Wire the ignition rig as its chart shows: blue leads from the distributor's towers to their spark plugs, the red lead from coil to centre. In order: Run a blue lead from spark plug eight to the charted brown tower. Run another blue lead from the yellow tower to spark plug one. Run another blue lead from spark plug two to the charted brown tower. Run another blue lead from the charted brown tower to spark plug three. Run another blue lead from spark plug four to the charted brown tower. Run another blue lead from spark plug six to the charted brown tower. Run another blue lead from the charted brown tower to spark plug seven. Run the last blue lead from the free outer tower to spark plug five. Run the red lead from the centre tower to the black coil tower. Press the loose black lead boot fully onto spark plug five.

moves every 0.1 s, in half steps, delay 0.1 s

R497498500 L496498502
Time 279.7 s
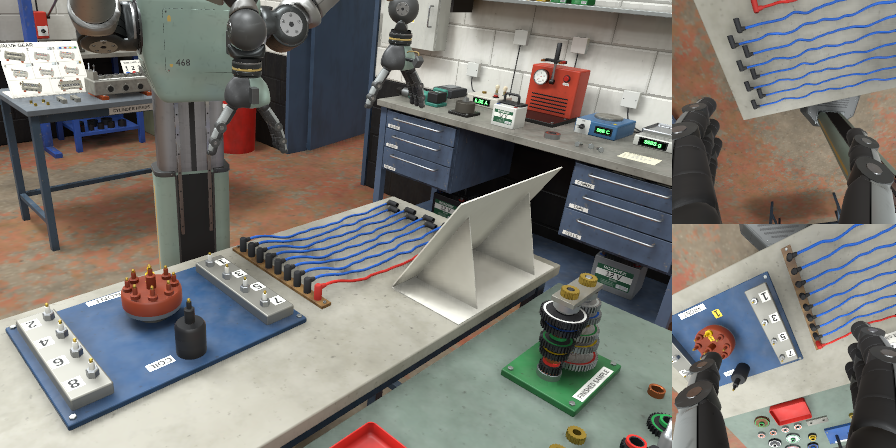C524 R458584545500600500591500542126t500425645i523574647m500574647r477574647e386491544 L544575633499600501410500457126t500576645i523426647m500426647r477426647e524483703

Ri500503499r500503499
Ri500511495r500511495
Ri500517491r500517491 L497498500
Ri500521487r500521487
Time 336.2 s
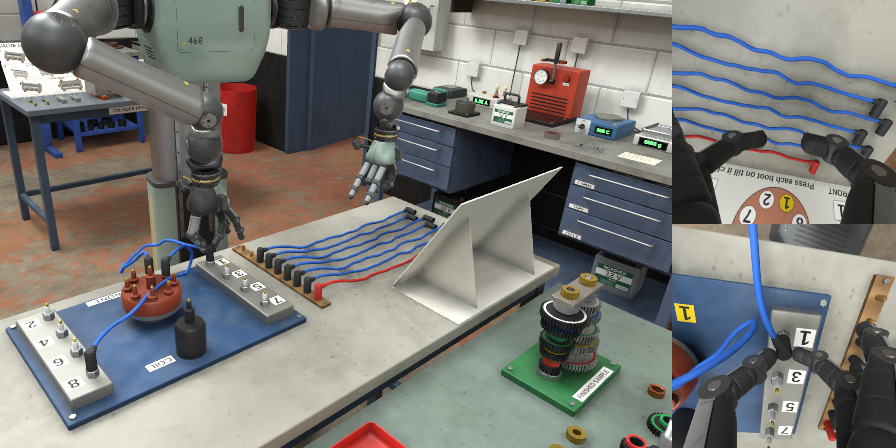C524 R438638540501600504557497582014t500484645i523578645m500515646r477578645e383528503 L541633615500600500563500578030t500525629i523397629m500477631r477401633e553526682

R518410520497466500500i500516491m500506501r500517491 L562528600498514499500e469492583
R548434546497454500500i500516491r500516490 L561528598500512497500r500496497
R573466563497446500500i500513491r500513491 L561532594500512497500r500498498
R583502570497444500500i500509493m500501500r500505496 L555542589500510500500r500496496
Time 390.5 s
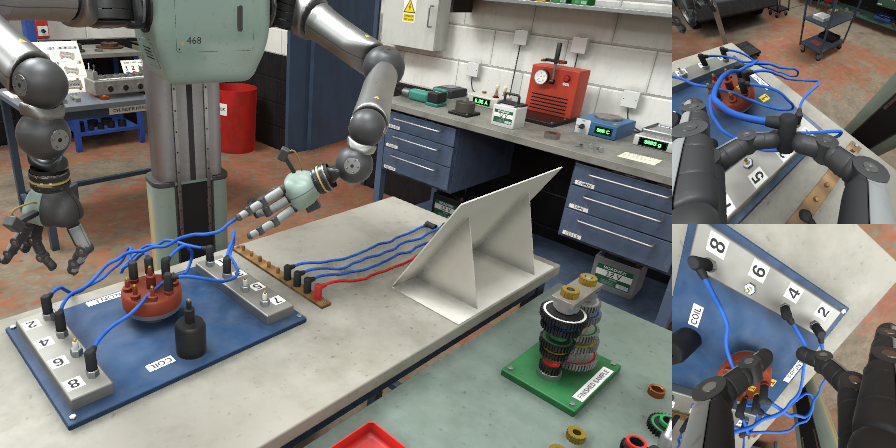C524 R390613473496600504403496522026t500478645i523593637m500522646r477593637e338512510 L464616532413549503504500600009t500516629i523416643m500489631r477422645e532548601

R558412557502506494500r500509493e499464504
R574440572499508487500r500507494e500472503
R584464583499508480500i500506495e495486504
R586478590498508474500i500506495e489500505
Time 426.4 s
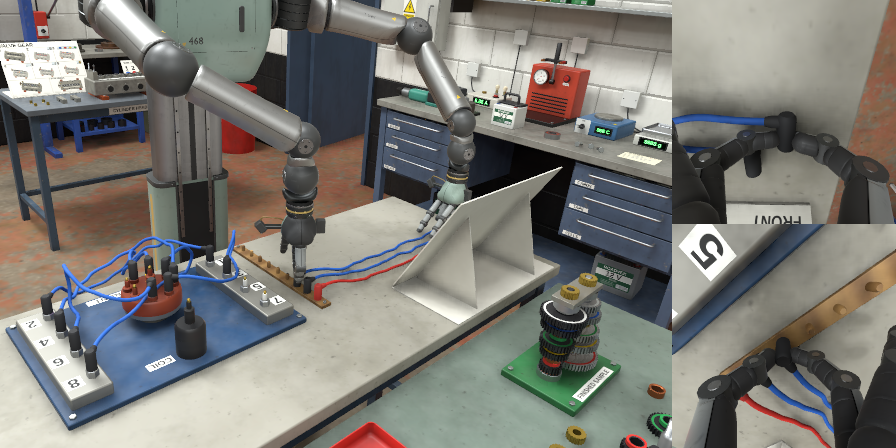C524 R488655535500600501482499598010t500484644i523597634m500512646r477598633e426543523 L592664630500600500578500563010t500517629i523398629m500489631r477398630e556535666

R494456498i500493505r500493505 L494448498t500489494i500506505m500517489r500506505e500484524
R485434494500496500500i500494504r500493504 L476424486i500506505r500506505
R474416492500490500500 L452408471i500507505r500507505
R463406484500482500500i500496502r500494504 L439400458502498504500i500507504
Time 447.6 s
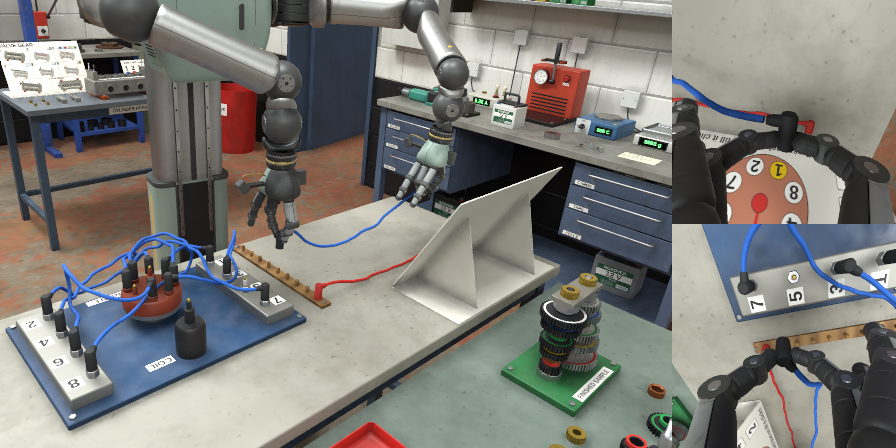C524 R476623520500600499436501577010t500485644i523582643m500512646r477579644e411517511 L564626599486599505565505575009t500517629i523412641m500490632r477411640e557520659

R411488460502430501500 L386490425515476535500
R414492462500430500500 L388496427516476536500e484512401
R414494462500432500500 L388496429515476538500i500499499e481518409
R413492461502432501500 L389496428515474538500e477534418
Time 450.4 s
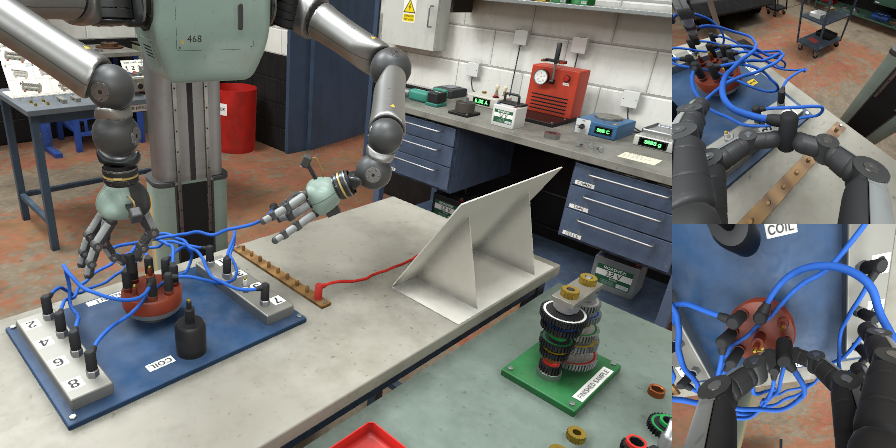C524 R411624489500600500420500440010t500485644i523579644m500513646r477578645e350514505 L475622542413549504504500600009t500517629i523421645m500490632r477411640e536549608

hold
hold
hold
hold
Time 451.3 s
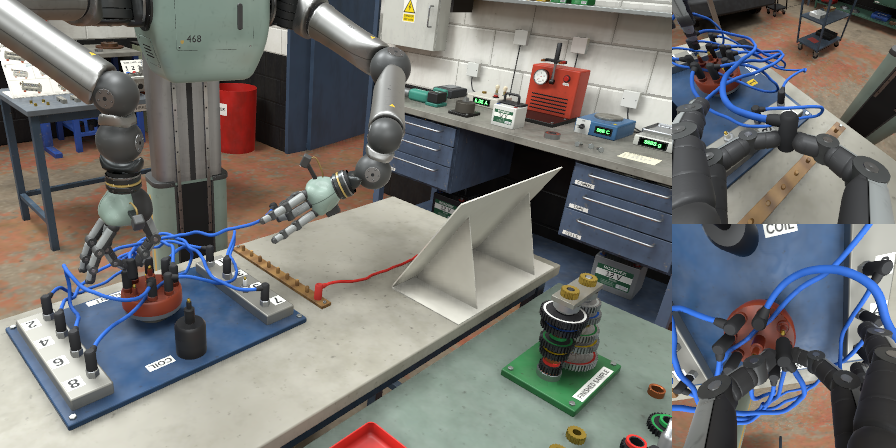C524 R412627488497600501420499440010t500485644i523579644m500513646r477578645e354516504 L475622542413549504504500600009t500517629i523421645m500490632r477411640e536549608

R500528503
R498528503500500500500
R499528504
R499530504
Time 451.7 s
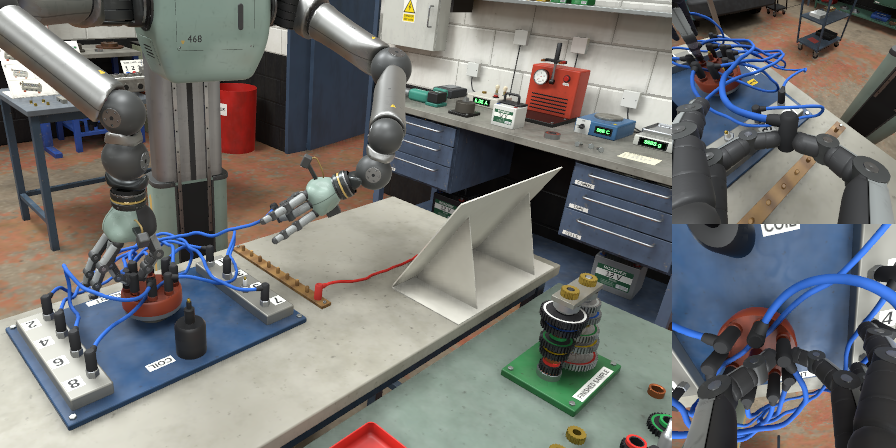C524 R413634487496600502420498440009t500485644i523579644m500513646r477578645e358519503 L475622542413549504504500600009t500517629i523421645m500490632r477411640e536549608

R498526503
R499518502 Li500501500m500518487
hold
R499516502
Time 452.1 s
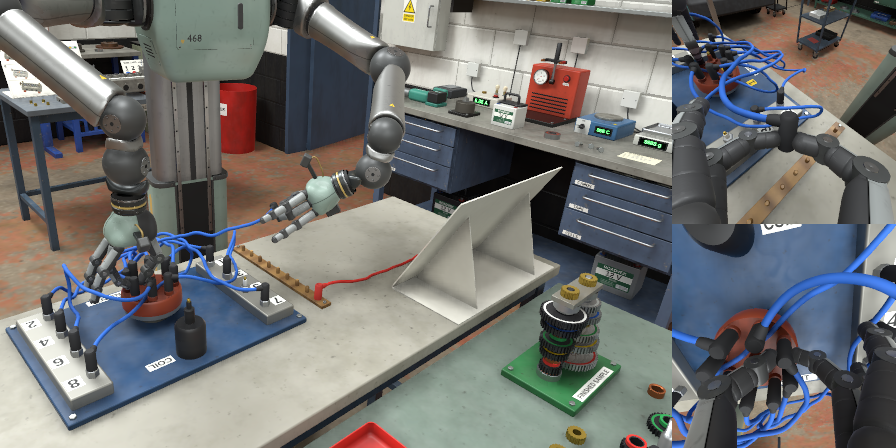C524 R413636487496600501420498440009t500486643i523579644m500513645r477578645e359520503 L475622542413549504504500600009t500517629i523421645m500490632r477411640e536549608

R499502502
R499490502
R499490502
R500490503
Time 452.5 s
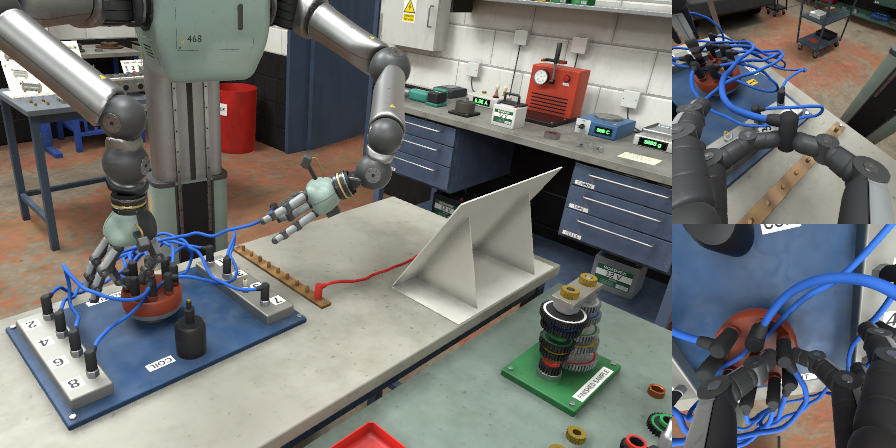C524 R413636487496600502420498440010t500486643i523579644m500513646r477578645e358520503 L475622541413549504504500600009t500517629i523422645m500490632r477411640e536549608

hold
hold
hold
Ri500499501m500466480
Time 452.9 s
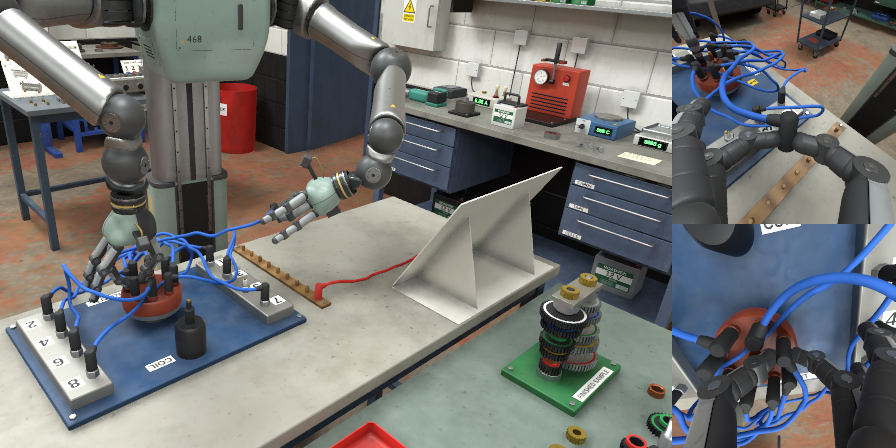C524 R413635487496600502420498440010t500485644i523579644m500513646r477578645e358520503 L475622541413549504504500600009t500517629i523422645m500490632r477411640e536549608

R500494503t500510496m500483493
R500496503t500500499i500500499m500499500
R500498503t500499500i500500499m500501500
R500494503
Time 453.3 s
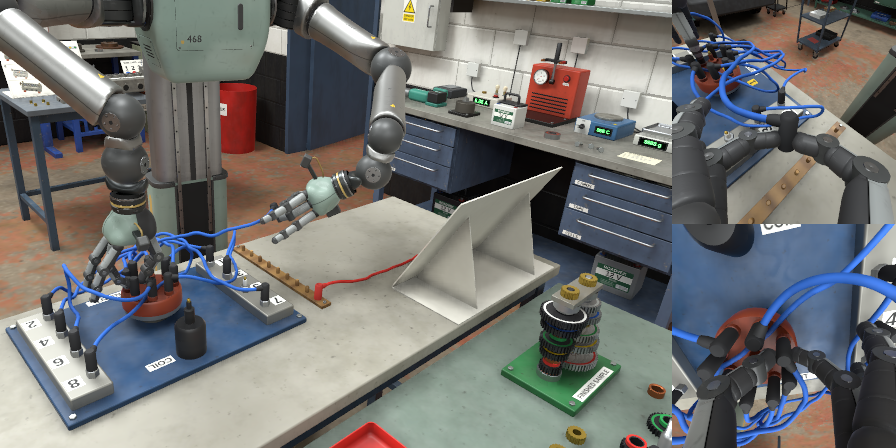C524 R413635487496600502420498440013t500483644i523578645m500514647r477578645e358520503 L475622542413549504504500600009t500517629i523422645m500490632r477411640e536549608

R500474503t500499500i500501500m500500499 L500500503
R501448506500502500500m500500499e496470502
R509420516500512500500t500495500i500503499m500505499r500503499
R521396527499526502500t500494500i500511494m500508500r500512493
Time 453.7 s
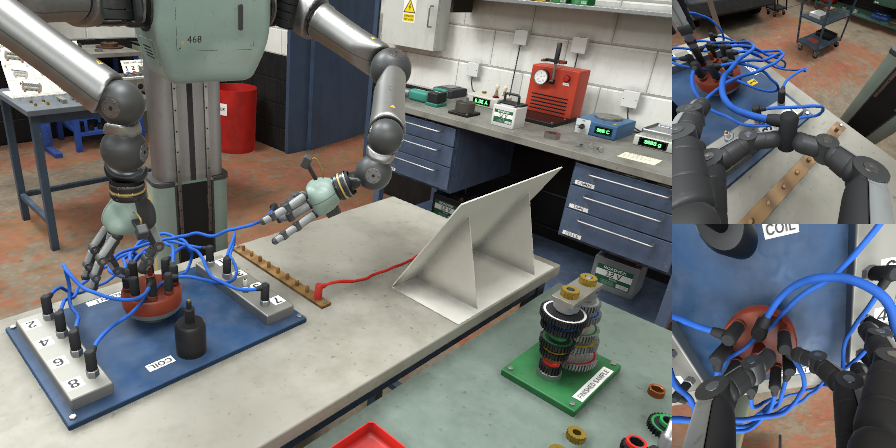C524 R413628488497600502419498441014t500483644i523579644m500515646r477578645e356517504 L475623541413549504504500600009t500517629i523422645m500490632r477411640e536549608

R536396542499540502500t500494501i500514492r500517490
R551408560500550497500i500514492m500504501r500516490
R567438576500558490500i500511493r500513491
R575468584501562481500i500509493r500508494e515498496
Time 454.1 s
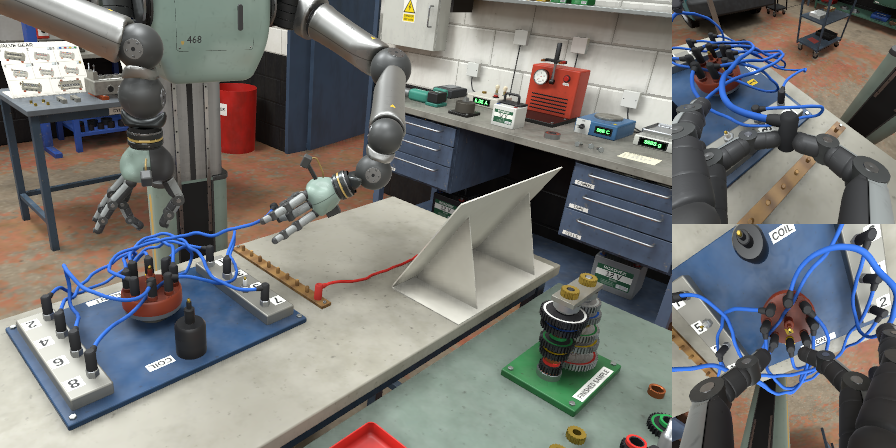C524 R425606500501600501403501476028t500477645i523595635m500522647r477597634e356508505 L475622542413549504504500600009t500517629i523422645m500490632r477411640e536550608

R578482591505564472500i500507494r500506495e507508497
R578484594507566466500
R577484593511564464500i500503497 L498498503500498500500
R580484592514562463500
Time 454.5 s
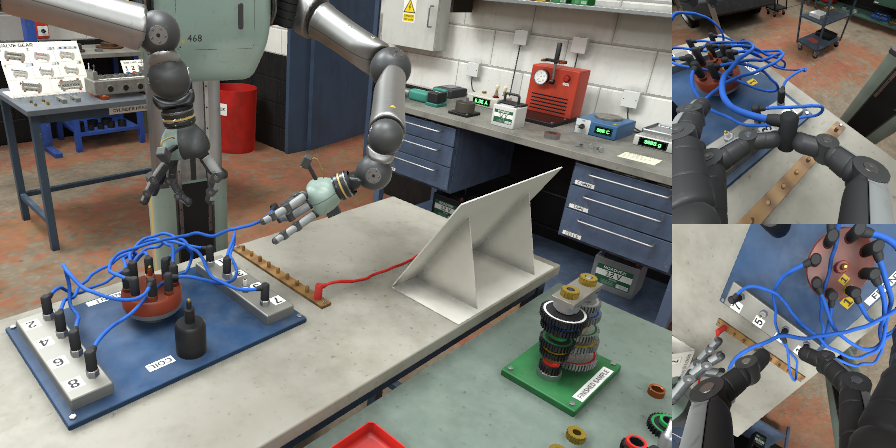C524 R443602519525597499406524525028t500476645i523601630m500522647r477602629e357511504 L475622541413549503504500600009t500517629i523422645m500490632r477411640e536549608

R581490591517554465500e532528493
R578498581516544470500e547528492
R573518566513532478500e559536492
R564534547510520485500e559542495 Lt500490495i500501500m500519486
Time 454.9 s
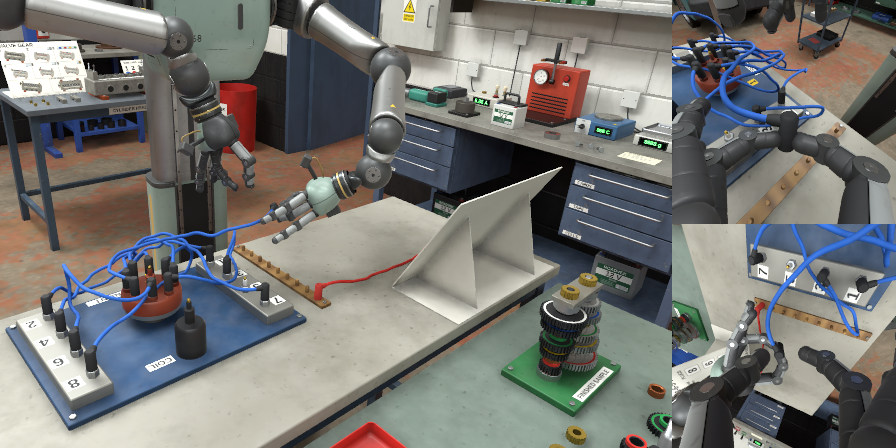C524 R461603536544590497427538557028t500476645i523602629m500522647r477602629e367517502 L475622542413549503504500600009t500517629i523422645m500490632r477411640e536549608

R551536531i500500501e553538498
R537532521501502496500e542528500
R519516511i500500501
R501506506
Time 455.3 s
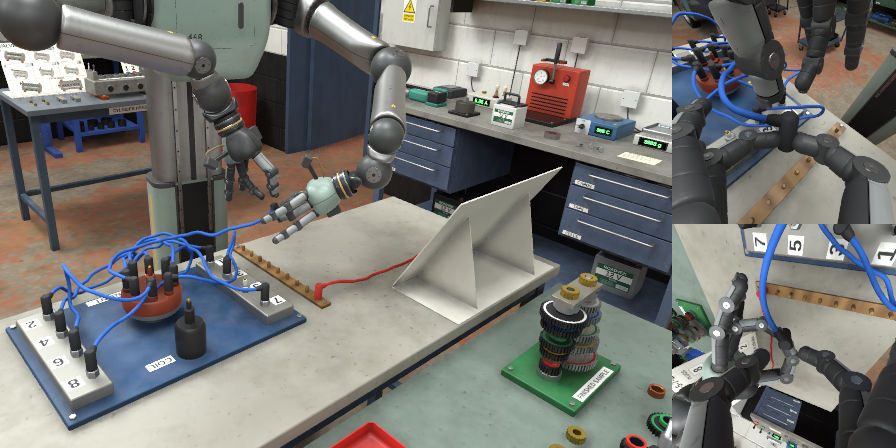C524 R469609541548588497431539561028t500476645i523603629m500522647r477602629e377523502 L475623542413549503504500600009t500517629i523423645m500490632r477411640e536550608

R498498503 L498496503
Ri500501499
hold
hold
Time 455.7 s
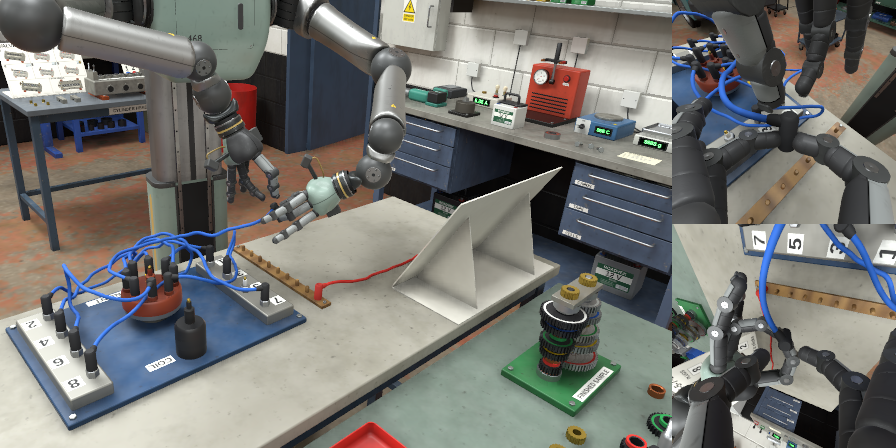C524 R469609541548588497431540561028t500476645i523601631m500522647r477602629e377523502 L475622542413549503504500600009t500517629i523423645m500490632r477411640e536549609

hold
hold
hold
R500500503m500499500
R507510505499500502500t500504500m500496500
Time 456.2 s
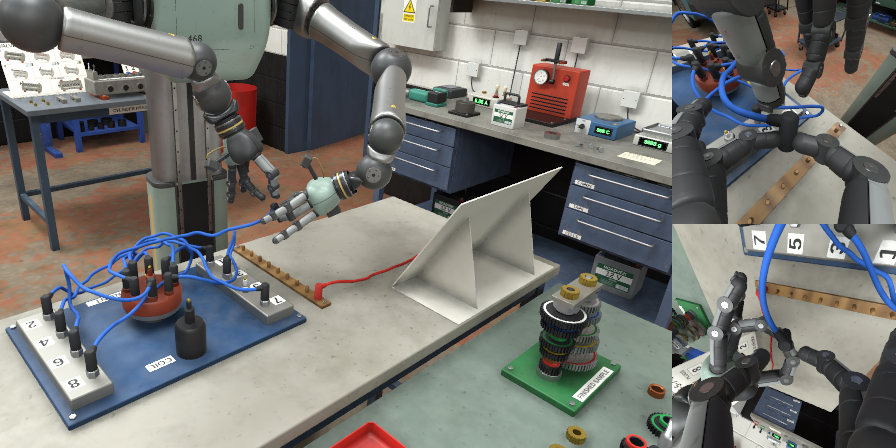C524 R469609541548588497431540561028t500476645i523601631m500522647r477602629e377523502 L475622542413549503504500600009t500517629i523423645m500490632r477411640e536549609

R511520505498498503500t500505500m500495500
R513524502496498502500t500505500m500495500
R513520502t500505500m500495500
R508514503t500505500m500495500
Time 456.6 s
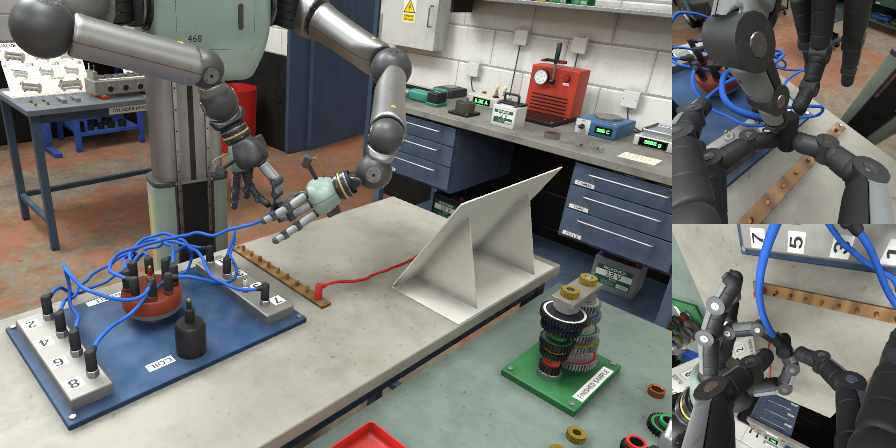C524 R472614541547588496430540559019t500481645i523601631m500518647r477602629e380525503 L475622542413549503504500600009t500517629i523423645m500490632r477411640e536549609

R502506504t500505500m500495500
Rt500505500m500494500
R499500502499500502500t500505498i500501499m500492497r500499501
Rt500513494i500499501m500478489r500495504
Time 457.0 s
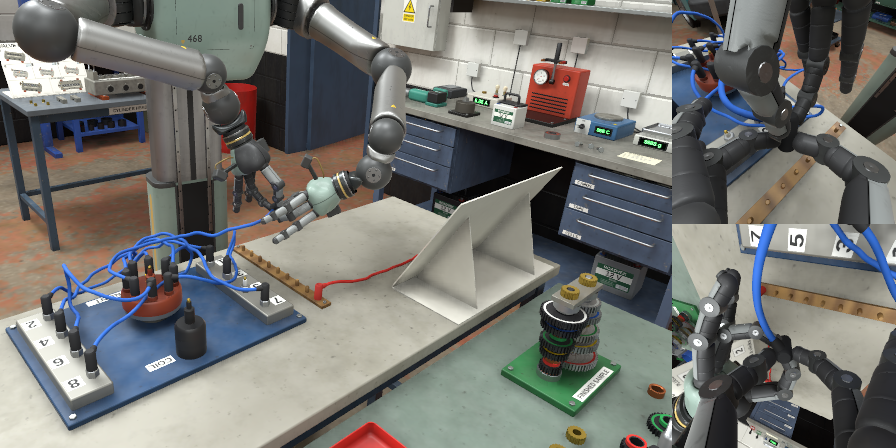C524 R473615541546589496430540559013t500484645i523601631m500514648r477602629e382527503 L475622542413549503504500600009t500517629i523423645m500490632r477411640e536549609

Rt500522488i500495504m500466479r500494505
Rt500523487i500493506m500465478r500494505
Rt500524487i500493506m500464478r500494505
R499498502t500523488i500494505r500494505 Lt500492496m500515490
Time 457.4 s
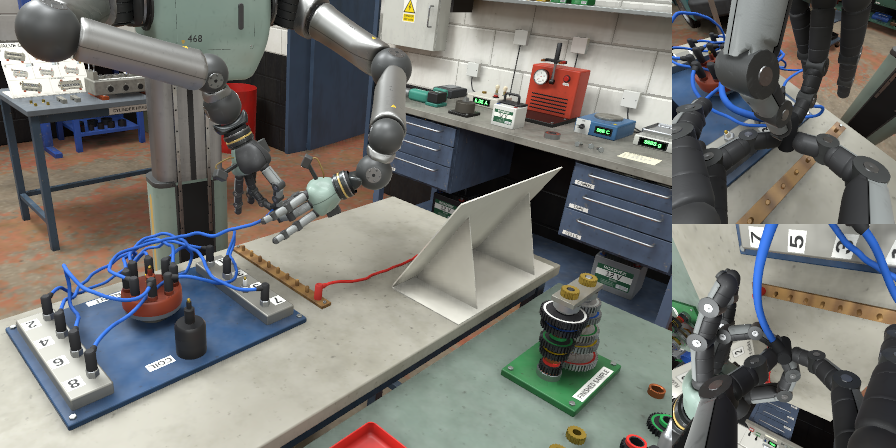C524 R473616541546589496430539559009t500486644i523595636m500513646r477596635e383527503 L475622542413549503504500600009t500517629i523423645m500490632r477411640e536549609

Ri500495504r500493505 L500498503t500497499m500505497
Rr500493504 Lt500501500m500499500
Ri500498502r500494504 L500498503
Rr500494504 Lt500502500m500499500
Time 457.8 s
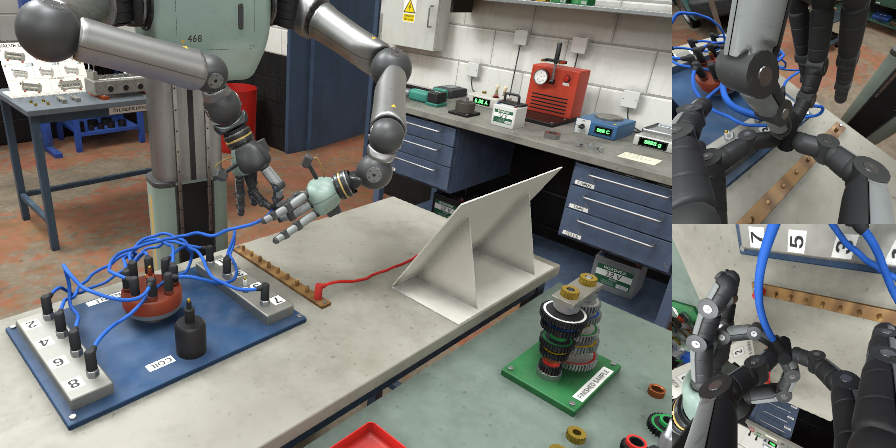C524 R473616541546589496430539559009t500486644i523590640m500513646r477588640e383527503 L475622542413549503504500600011t500517629i523423645m500489632r477411640e537549609

Rr500494504
R497496500500502500500i500498501r500497502 L503496502t500504500i500498499m500497499r500499499
R492488494506512502500 L523484502t500506500i500491496m500491499r500495496
R486480485514528508500i500497502r500501499 L547474503498502496500t500509500i500484491m500488498r500492494
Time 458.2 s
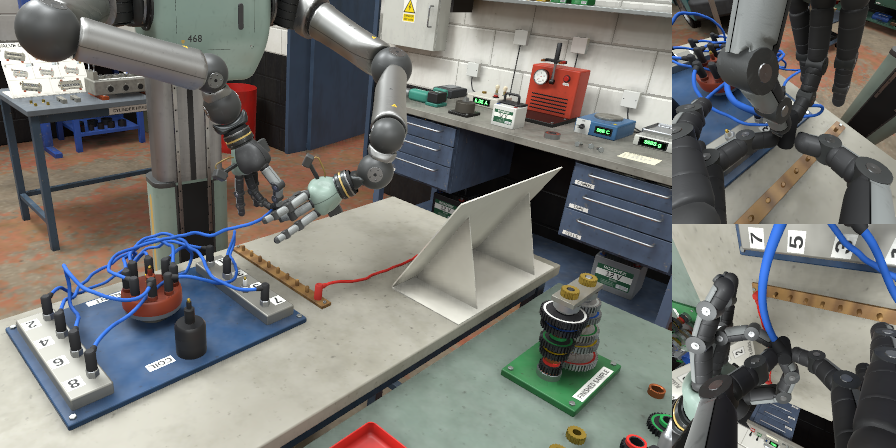C524 R472615540545589496432538563009t500486644i523587641m500513646r477584643e382526503 L478621542413549503504500600017t500521629i523420644m500486632r477410639e537548608

R484484474524548512500i500497502r500501499 L571472513491506481500t500507500m500491499r500490492
R486494464530564516500 L589480526484510464500t500503500i500487491r500491493
R489498463529572518500i500499500r500499500e518492503 L583496538478518448500t500499500i500491494r500493495
R491498464528576519500r500497501e525488503 L570510544474524436500i500493495
